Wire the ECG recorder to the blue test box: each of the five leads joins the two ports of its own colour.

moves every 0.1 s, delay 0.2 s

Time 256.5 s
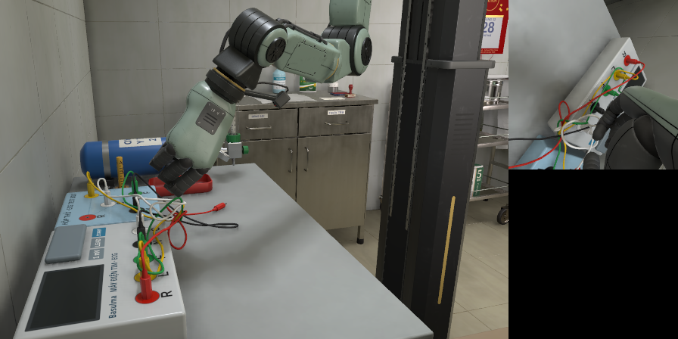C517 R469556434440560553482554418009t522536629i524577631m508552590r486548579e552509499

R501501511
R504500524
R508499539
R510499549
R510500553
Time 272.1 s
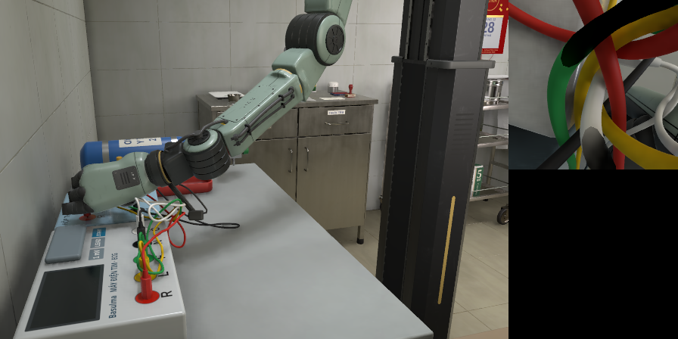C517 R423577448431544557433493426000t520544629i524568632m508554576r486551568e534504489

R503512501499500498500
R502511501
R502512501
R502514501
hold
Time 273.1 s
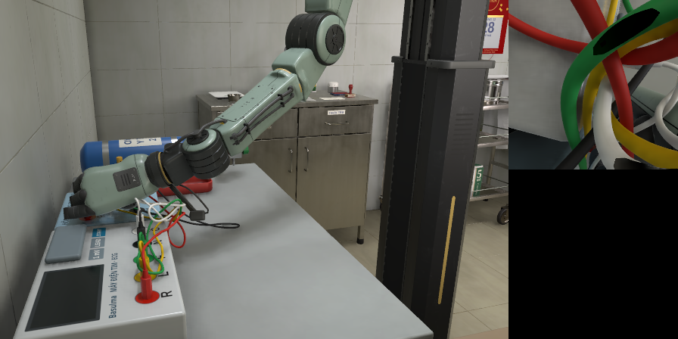C517 R424580448432548555434492426000t517545628i524569632m508554576r486551568e534503488

R498497500t507514493i503484490
R499496500t506510496i502488493
Rt504508496i499490494
Rt503507496i496491494
R499499500t503506497i499492495
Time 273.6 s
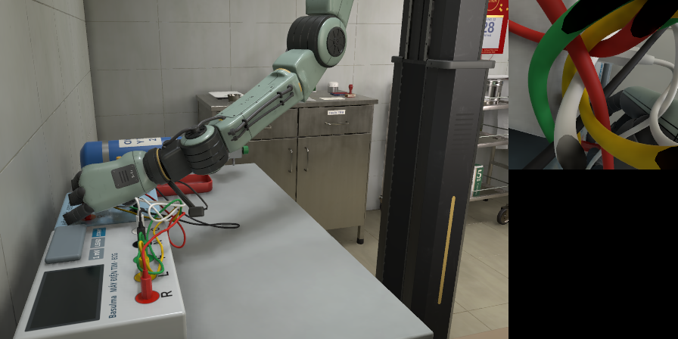C517 R424579448432548556434493425000t520544629i527569633m508555575r486552567e535504490

hold
Rt503506498i501493497m500499501r500500501
Ri501494497r500499501
Rt502505498i501495497m500499502r500499502
Rt502500499i500501498m500499506r500498505
Rt501495499i499507498m500498509r500500508
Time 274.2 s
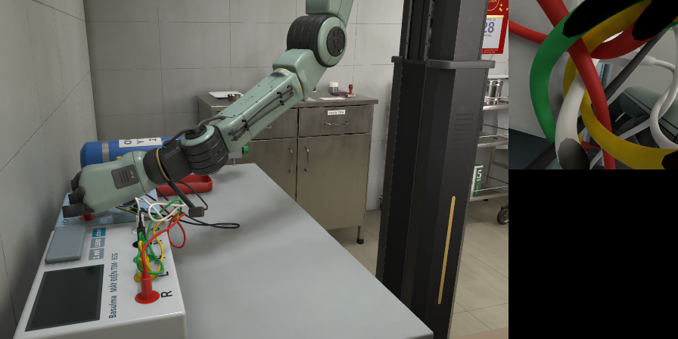C517 R424579448432548556434493425000t521543629i525568632m508554576r486552567e535504490

Rt501493500i499508499m499500507r500498510
Rt501494500i499508500m499500508r500498508
Rt501495500i500503500
Ri500501500m500500503
Rm500500502
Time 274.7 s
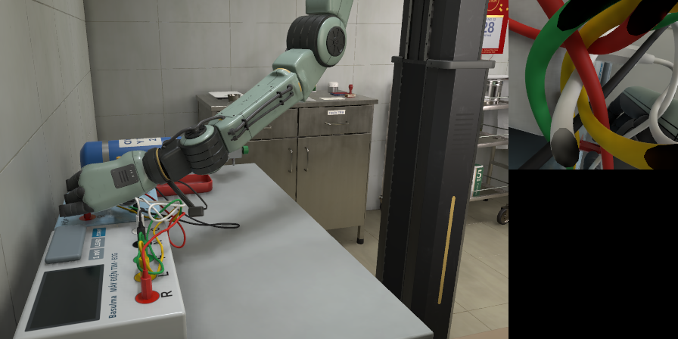C517 R423579448432548556434493426009t522536629i524577630m508552587r486549579e535504490

R501497500
R502492498
R505485497t500501500
R506479495
R507477495t500502500
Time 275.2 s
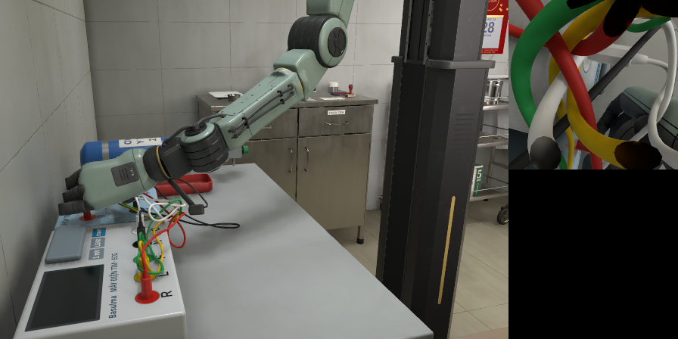C517 R424576448432548556434493426011t522534628i524577630m508552590r486548580e538505492

R507475495
R506481496
R502491498500500500500
R500499500
hold
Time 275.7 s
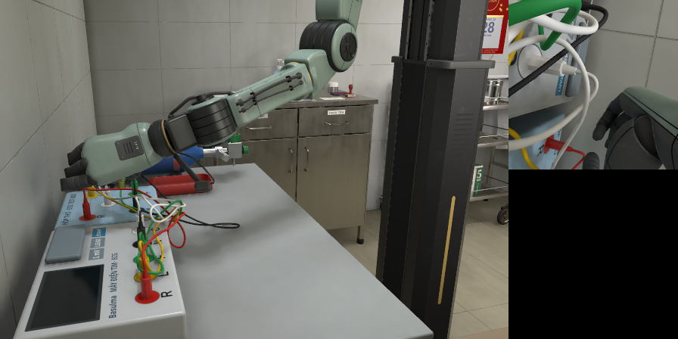C517 R428565445432548556434493425009t523536628i524577630m508552590r486548580e543507495

hold
R503489499
R507477498
R514467497
R521461497
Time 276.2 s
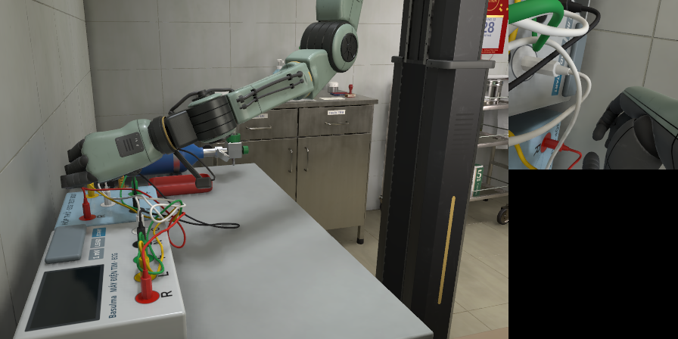C517 R428561445432548556434493425009t523536628i524577630m508552590r486548580e544508496

R526461496
R528465496
R525473497
R519482498
R511491499
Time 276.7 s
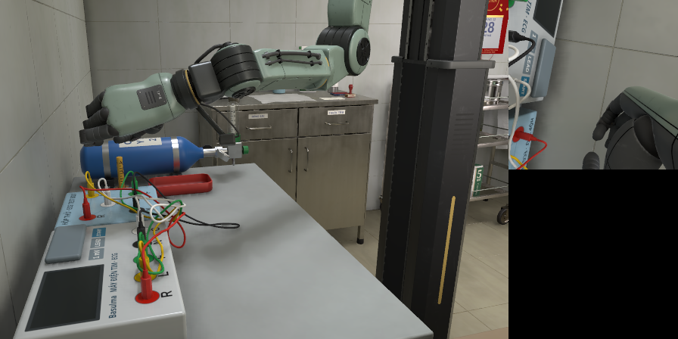C517 R441541442432549555434493425009t523536628i524577630m508552590r486548580e553510503

hold
hold
hold
hold
hold
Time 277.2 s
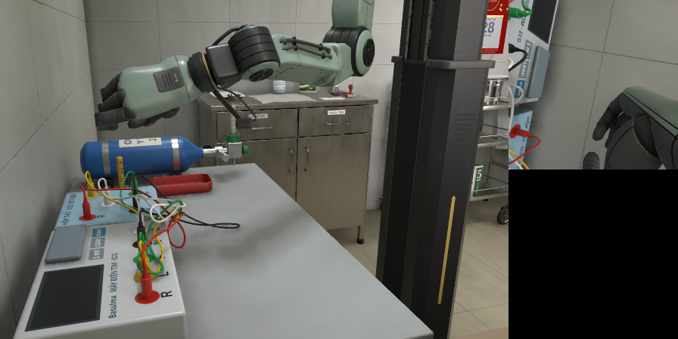C517 R445538442432548556434493425009t523536628i524577630m508552590r486548580e554510503

hold
hold
hold
hold
hold
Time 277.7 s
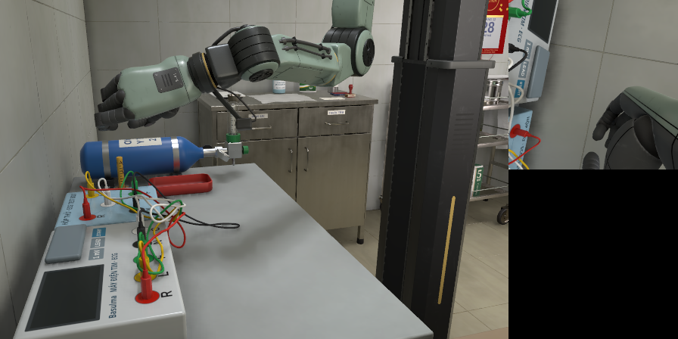C517 R445538442432548556434493425009t523536628i524577630m508552590r486548580e554510503

hold
hold
hold
hold
hold
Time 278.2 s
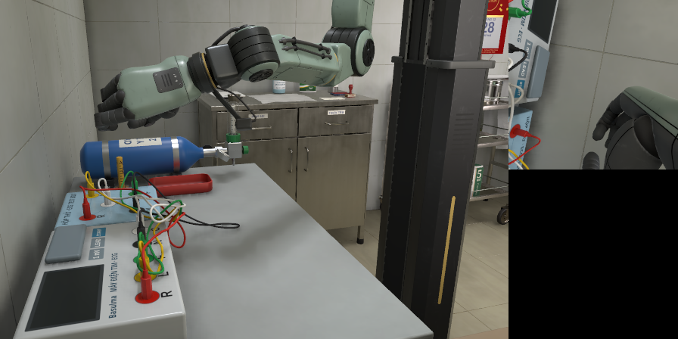C517 R445538442432548556434493425009t523536628i524577630m508552590r486548580e554510503

done
